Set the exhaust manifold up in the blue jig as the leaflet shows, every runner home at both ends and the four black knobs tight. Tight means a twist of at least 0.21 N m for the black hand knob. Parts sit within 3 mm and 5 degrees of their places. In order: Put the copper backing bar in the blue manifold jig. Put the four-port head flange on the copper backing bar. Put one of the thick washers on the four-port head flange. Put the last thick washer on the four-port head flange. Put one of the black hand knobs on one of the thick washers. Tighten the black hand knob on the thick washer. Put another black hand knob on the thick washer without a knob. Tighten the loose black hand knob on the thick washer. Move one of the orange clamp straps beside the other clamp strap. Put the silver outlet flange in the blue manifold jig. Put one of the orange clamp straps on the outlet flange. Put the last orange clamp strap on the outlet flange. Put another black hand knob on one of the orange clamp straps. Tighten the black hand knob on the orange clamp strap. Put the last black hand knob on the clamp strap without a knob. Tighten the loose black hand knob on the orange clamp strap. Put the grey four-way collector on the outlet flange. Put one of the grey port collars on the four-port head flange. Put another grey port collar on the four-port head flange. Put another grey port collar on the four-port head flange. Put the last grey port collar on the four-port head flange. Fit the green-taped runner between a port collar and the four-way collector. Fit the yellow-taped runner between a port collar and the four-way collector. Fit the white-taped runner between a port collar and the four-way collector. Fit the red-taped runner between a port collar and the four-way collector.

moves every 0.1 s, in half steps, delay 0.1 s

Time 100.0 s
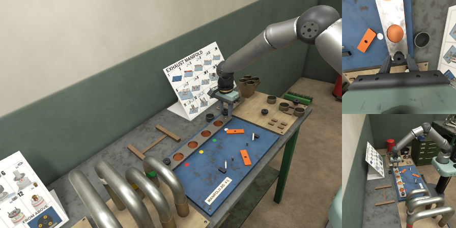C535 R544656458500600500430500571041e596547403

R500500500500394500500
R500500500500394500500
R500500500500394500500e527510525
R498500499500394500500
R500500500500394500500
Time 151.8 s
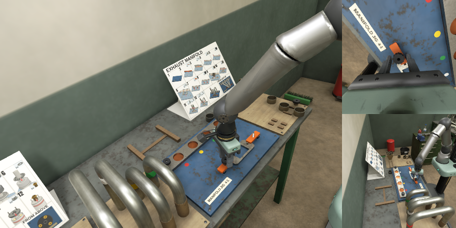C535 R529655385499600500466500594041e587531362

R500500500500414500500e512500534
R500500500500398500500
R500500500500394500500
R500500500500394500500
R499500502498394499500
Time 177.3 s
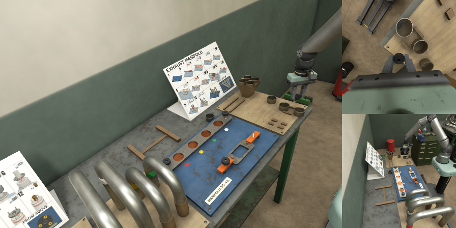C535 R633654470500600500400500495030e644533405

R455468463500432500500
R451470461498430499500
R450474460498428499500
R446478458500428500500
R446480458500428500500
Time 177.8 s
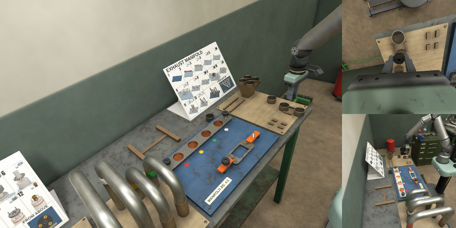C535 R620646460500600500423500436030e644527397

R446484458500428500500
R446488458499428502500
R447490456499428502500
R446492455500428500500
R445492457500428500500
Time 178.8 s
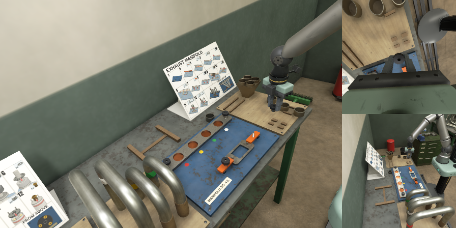C535 R590641436500600500549500413030e641523390

R446506455499430502500
R446508455499428502500
R446512458500428500500
R448516459500430500500
R451520461500432500500
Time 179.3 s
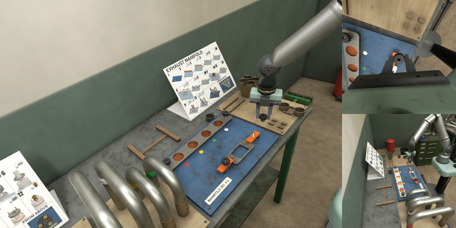C535 R575643424500600500594500465030e637526394

R460520467500442500500
R469518475499458502500
R483518486499478502500e493516522
R495518497502492501500e495512516
R500512500
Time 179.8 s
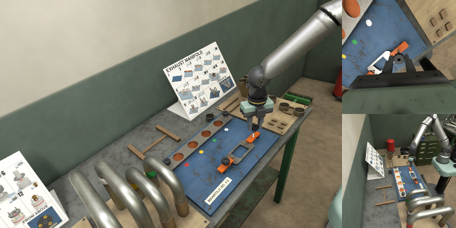C535 R565648417500600500599500511030e633531402

R500504500500500500500
hold
hold
R501500503
R500502507
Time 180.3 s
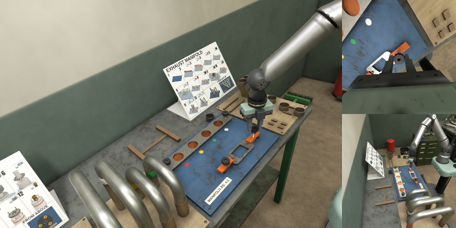C535 R565650417500600500599500513030e632532403

R501508506
R500514500
R500518500
R500520500
R500518500
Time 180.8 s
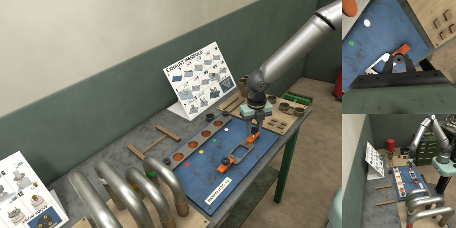C535 R565652418500600500599500512030e631534404

R500512500
R500506500
hold
hold
R499502502500546500500
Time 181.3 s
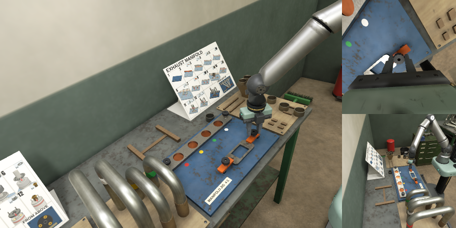C535 R565655417500600500599500513030e630535406

R499502502498592499500
R499502502498606499500
R499502502500608500500
R499502502501608498500
R499502502500608500500
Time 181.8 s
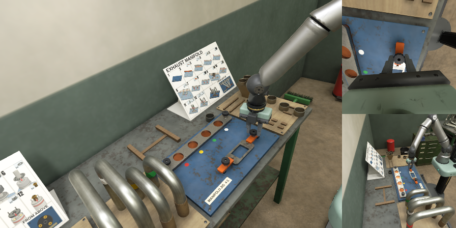C535 R565655417500600500575500434030e624531399

R499502502500608500500
R501502503500608500500
R500502504500608500500
R500502504498608499500
R500502504500608500500e481496481
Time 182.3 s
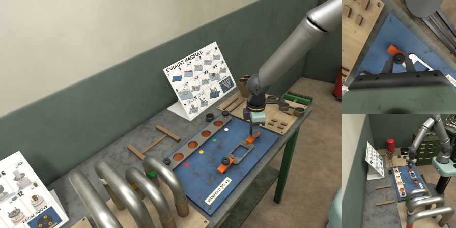C535 R565655417500600500482500402030e617527391

R500502504500608500500
R500502504500608500500
R500502504500608500500
R500500504500608500500
R500500504500608500500
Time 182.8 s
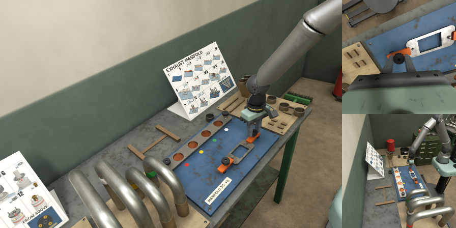C535 R565655417500600500407500464030e611526385

R502500504500608500500
R502500504500608500500
R502500504500608500500
R502500504500608500500
R502500504500608500500
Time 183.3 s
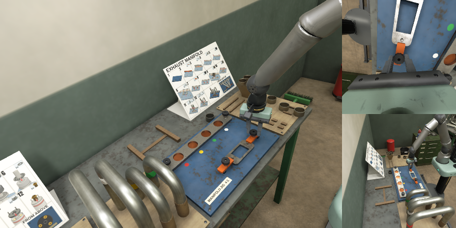C535 R565655417500600500421500561030e605526378

R502500504500608500500
R501500503501608498500
R501500503501602498500e481502481
R501500503500562500500
R501500503500522500500
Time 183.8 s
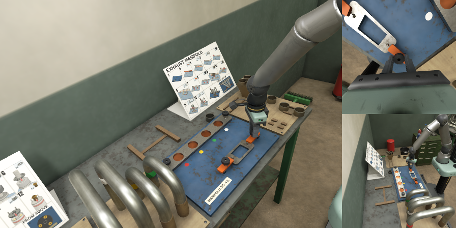C535 R565655417500600500504500600030e599526372

hold
hold
R501500503500500500514
R501500503500498500511
R502500501
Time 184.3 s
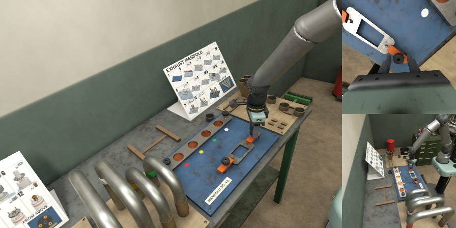C535 R565655418500600500509500600044e599526372

hold
R500500500500492500500
R500500500500456500500
R500500500500414500500
R500500500500396500500
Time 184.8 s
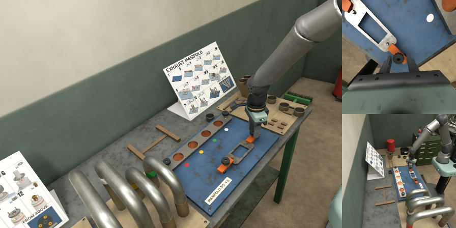C535 R565655418500600500484500599041e600526373

R500500500500394500500
R500500500500394500500
R500500500500394500500
R499500502500394500500
R499500502500394500500
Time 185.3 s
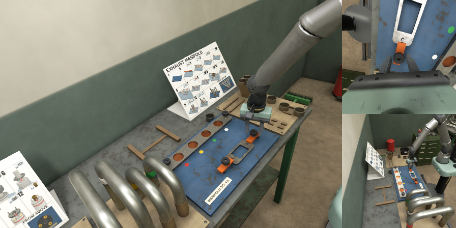C535 R565655418500600500408500538041e605526379

R500500500500392500500
R501500498500394500500
R500500500500394500500
R498500499500394500500
R498500499500394500500e525506531
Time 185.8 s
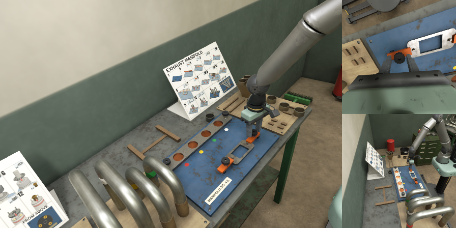C535 R565655418500600500420500441041e611526385

R500500500500394500500
R502502501500394500500
R499502497500394500500
R498500499500394500500
R500500500500394500500
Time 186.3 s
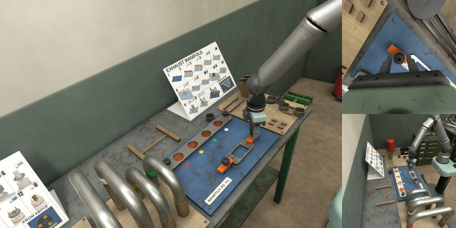C535 R565655418500600500509500400041e618528392

R500500500500394500500
R500500500500394500500
R500500500500394500500
R503500499500394500500
R501500498500394500500e533520533
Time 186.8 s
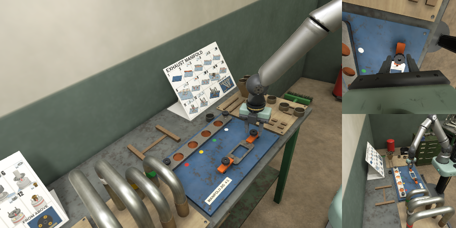C535 R565655418500600500590500456041e624531400

R500500500500400500500
R500502500500438500500
R500502500
hold
hold
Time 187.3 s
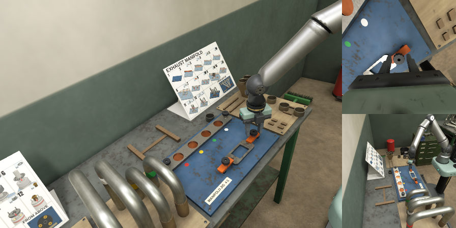C535 R565655418500600500599500513041e630535406

R500500500500500500460
R500500500500500500460
R500500500500500500469
hold
R500500500500526500500
R500500500500568500500
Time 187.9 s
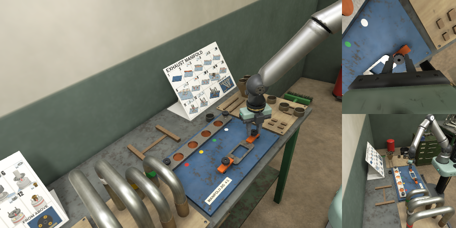C535 R565655418500600500599500510030e630535406

R500500500500596500500
R500500500500606500500
R500500500500606500500
R499500502500606500500
R499500502500606500500
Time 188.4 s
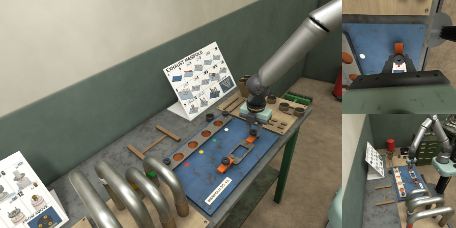C535 R565656418500600500568500426030e623531398

R499500502500608500500
R499500502500608500500
R498500503500606500500
R498500503500606500500
R498500503500606500500e481496481
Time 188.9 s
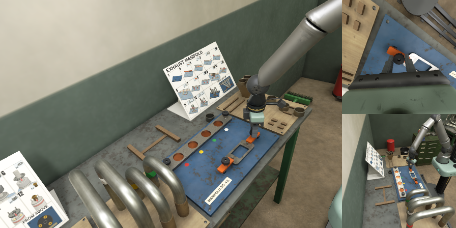C535 R565656417500600500472500404030e616527390

R498500503500606500500
R500500504500608500500
R500500504500608500500
R500500504500606500500
R500500504500606500500
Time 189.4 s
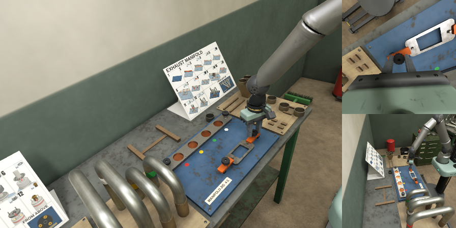C535 R565656417500600499403500474030e610526384

R501500506500606500500
R501500506500606500500
R501500506501608498500
R502500504501608498500
R502500504501606498500
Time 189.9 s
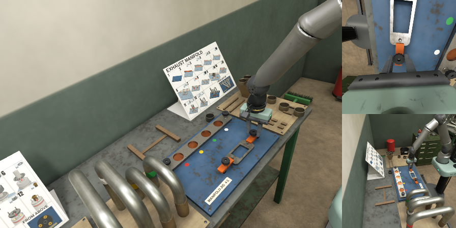C535 R565656417499600500428500569030e604526377

R502500504501606498500e480502482
R502500504500606500500
R503500502500582500500
R503500502499538497500
R503500502498510499500
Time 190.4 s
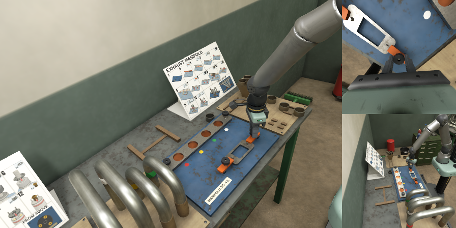C535 R565656417499600500507500600030e599526372

hold
hold
R503500502500498500514
R503500502500498500511
hold
